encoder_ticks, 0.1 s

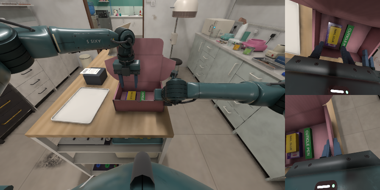R joints 86 37 -93 121 -137 84 -92, 497 -106 896, 65 -1 -76, -2 -100 -1, 9. L joints 109 17 -106 76 -71 85 -126, 526 65 957, 2 0 -100, -3 -100 0, 56. Torso joints 315. Base. Head 0 41. Camera 114 0 1251, 75 0 -66, 0 -100 0
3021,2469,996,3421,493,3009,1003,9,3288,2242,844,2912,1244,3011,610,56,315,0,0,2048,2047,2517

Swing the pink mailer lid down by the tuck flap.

3020,2470,995,3421,493,3008,1005,0,3345,2284,850,2936,1289,3054,601,59,316,0,0,2048,2046,2517
